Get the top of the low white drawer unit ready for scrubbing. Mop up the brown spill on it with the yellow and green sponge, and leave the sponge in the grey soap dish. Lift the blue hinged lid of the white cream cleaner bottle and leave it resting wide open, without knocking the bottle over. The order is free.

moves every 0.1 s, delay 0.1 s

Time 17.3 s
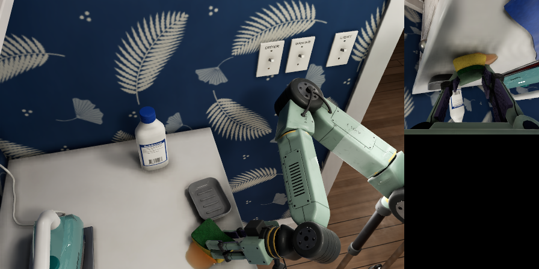C547 R510702351432565534441478422044e558653420

hold
R500503500
hold
hold
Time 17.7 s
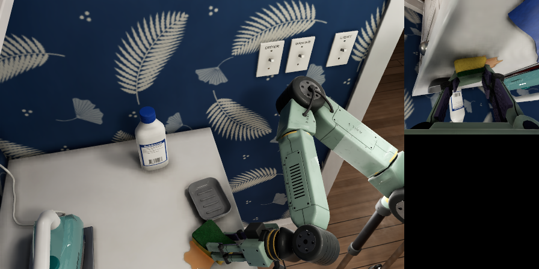C547 R510703351432565533441478422045e559651419

R495501498
R490501495
R485501493
R483501492
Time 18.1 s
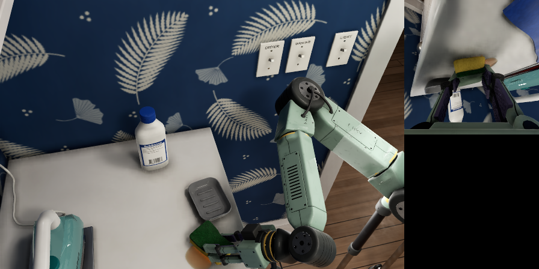C547 R507703349432565533441478423045e558651418

R483501491
R483501489
R483501488
R484501488
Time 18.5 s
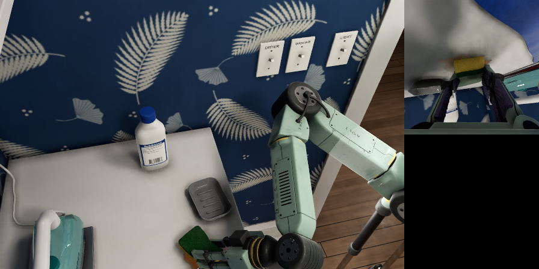C547 R501703346432565534441478423045e555651414

R487501486
R493501484
R502501486
R510501489
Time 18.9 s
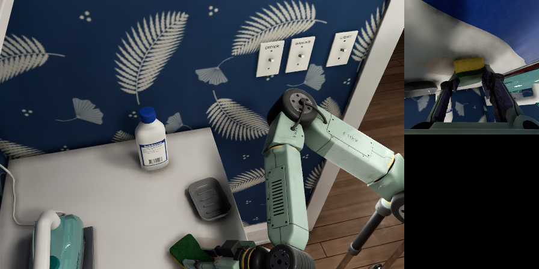C547 R496704340432565534441478423045e552652408

R515501495
R517501503
R517501511e505502513
R516501515
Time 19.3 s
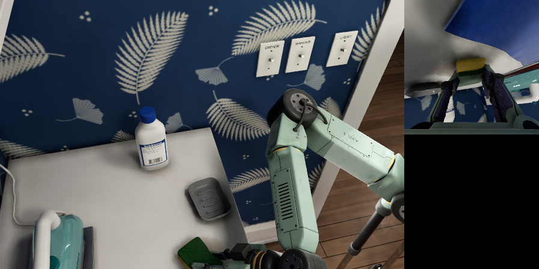C547 R503704339432565533441478422045e552651407

R514501516
R514501517
R514501518
R513500517
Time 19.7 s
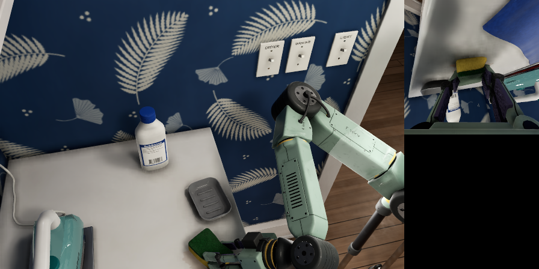C547 R509703346431565533441477422045e555651414

R510495517
R506487517
R501476518
R498469518
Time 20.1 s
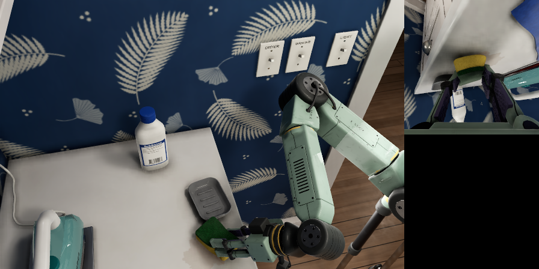C547 R512700353432565533441478422044e561650421

R497474514e514496513
R498484509
R499493504
hold
